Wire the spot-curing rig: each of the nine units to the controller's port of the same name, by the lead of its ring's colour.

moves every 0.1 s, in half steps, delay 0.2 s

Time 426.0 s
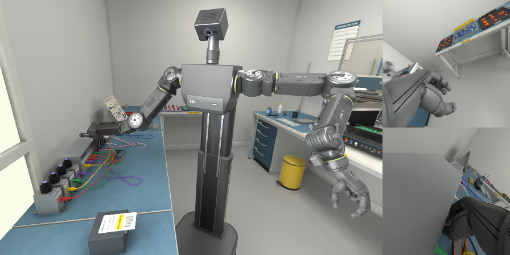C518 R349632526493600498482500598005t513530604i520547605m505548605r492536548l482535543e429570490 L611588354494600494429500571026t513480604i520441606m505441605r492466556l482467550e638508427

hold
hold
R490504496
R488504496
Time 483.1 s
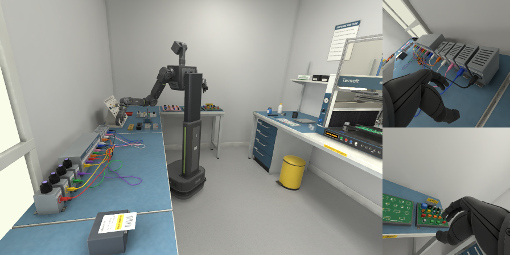C518 R542571870503595530537471588028t513519604i520560605m505560605r492534556l482532550e463526842 L345617631492599511511490599052t512493604i520428605m506428605r492467556l482467550e400578706

L512462504510548498500e472482503
L512460506508548498500e470482501
L512456506506548496500e458470508
L512452508502548498500e439450520
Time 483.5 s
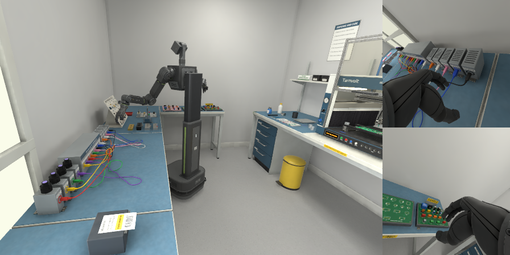C518 R542571870503595530537471588028t513519604i520560605m505560605r492534556l482532550e463526842 L347611632497598519535483592052t512493604i520428605m506428605r492467556l482467550e397576707

L514448509500548500500e419426531
L516444511496548502500e411408537
L520442513494548506500e411396535
L525438515488546510500e419392533
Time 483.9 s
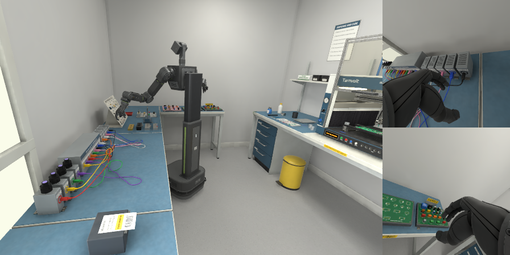C518 R542571870503595530537471588028t513519604i520560605m505560605r492534556l482532550e463526842 L349604633503598520557481580052t512493604i520428605m506428605r492467556l482467550e389569709

L527434515485540517500e429392531
L524440513483532517500e443400524
L520450511485524517500e459418518
L514466507488514512500e472438511
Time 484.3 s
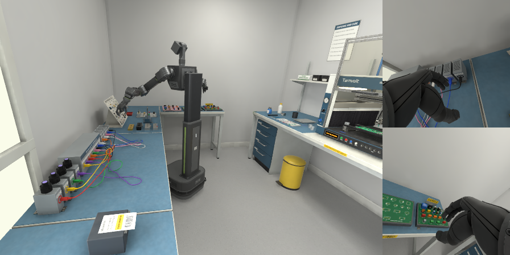C518 R542571870503595530537471588028t513519604i520560605m505560605r492534556l482532550e463526842 L351595635502599515576489564052t512493604i520428605m506428605r492467556l482467550e376554715

L510480504494508508500e480456505
Le484466501
Le486470499
Le488472498
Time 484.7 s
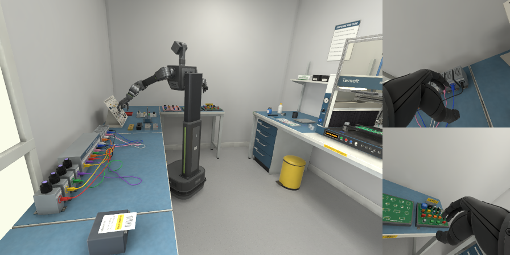C518 R542571870503595530537471588028t513519604i520560605m505560605r492534556l482532550e463526842 L354589637495600508582500557052t512493604i520428605m506428605r492467556l482467550e370542717

Le488472498
hold
hold
hold
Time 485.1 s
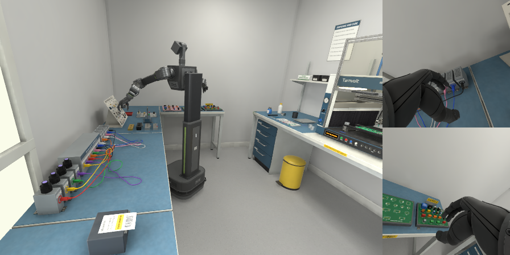C518 R542571870503595530537471588028t513519604i520560605m505560605r492534556l482532550e463526842 L354588637495600508583500556052t512493604i520428605m506428605r492467556l482467550e368538716

hold
hold
hold
hold
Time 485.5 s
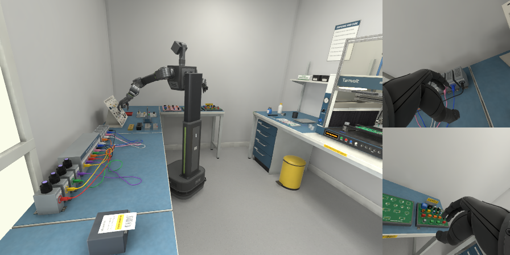C518 R542571870503595530537471588028t513519604i520560605m505560605r492534556l482532550e463526842 L354588637495600508583500556052t512493604i520428605m506428605r492467556l482467550e367537716

hold
hold
hold
hold
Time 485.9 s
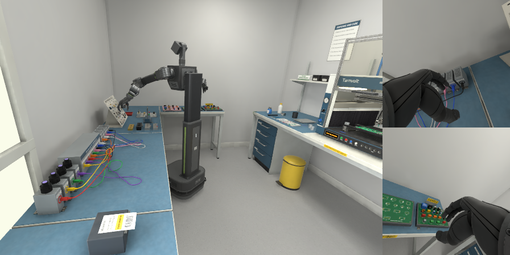C518 R542571870503595530537471588028t513519604i520560605m505560605r492534556l482532550e463526842 L354588637495600508583500556052t512493604i520428605m506428605r492467556l482467550e367537716

hold
hold
hold
hold
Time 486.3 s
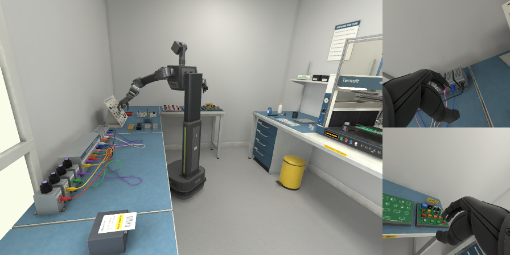C518 R542571870503595530537471588028t513519604i520560605m505560605r492534556l482532550e463526842 L354588637495600508583500556052t512493604i520428605m506428605r492467556l482467550e367537716

done
